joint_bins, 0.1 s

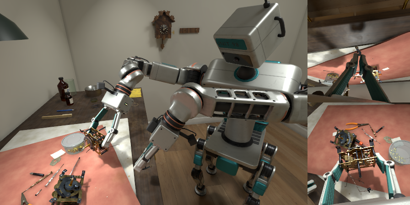R joints 153 53 -102 101 -132 79 33, 836 -342 120, 69 -3 -72, -4 -100 0, 87. L joints 144 -6 -96 55 118 -70 18, 811 -167 74, 36 -42 -83, 87 47 14, 6. Torso joints 61. Camera 1085 111 468, -72 -56 -41, -61 79 -2

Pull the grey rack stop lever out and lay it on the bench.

129 124 126 127 122 135 137 137 127 126 126 125 129 128 141 0 128
